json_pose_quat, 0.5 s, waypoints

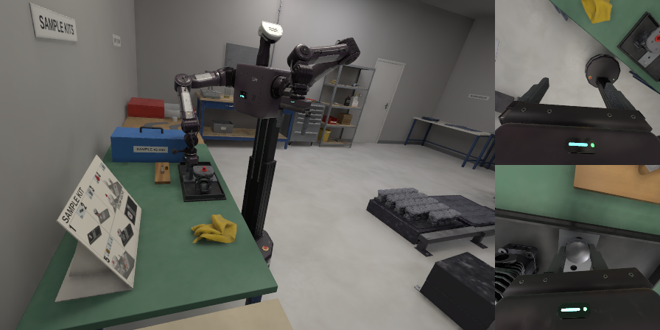R 438 -99 46, 0 0 -100, -27 -96 0, 44. L 333 420 445, 0 0 -100, 0 -100 0, 110. Base. Camera 1197 913 661, -72 -58 -38, -66 74 14
{"right": {"position": [0.438, -0.099, 0.046], "rotation": [0.002, 0.991, -0.134, -0.001], "gripper": 0.044}, "left": {"position": [0.333, 0.420, 0.445], "rotation": [0.001, 1.000, 0.000, -0.001], "gripper": 0.110}, "base": [0.000, 0.000, 0.000]}

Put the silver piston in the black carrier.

{"right": {"position": [0.437, -0.099, 0.045], "gripper": 0.059}, "left": {"rotation": [0.001, 1.000, 0.000, -0.002]}}
